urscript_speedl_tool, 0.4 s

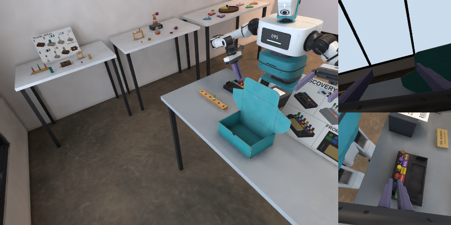R 382 809 1344, 26 90 -35, -80 0 -60, 13. L 517 567 752, -83 23 -51, -49 12 86, 128. Base. Camera 875, -8 61 78, 99 14 0

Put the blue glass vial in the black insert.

speedl(in_tool([0.003, 0.009, 0.002, 0.00, 0.00, 0.00]), a=5) # right
rq_move(255) # right
speedl(in_tool([0.000, 0.000, 0.000, 0.00, 0.00, 0.00]), a=5) # left
rq_move(0) # left
set_base([0.000, 0.000, 0.000])
